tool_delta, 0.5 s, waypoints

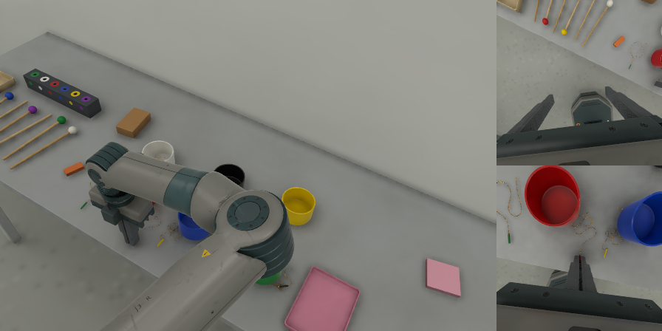R -221 814 489, 0 100 0, 91 0 -42, 3. L -620 593 550, 0 100 0, 100 0 7, 128. Camera 1630, 5 74 67, 100 -7 0

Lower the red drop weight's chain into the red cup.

R567493317500500500497 L500500500500500500500
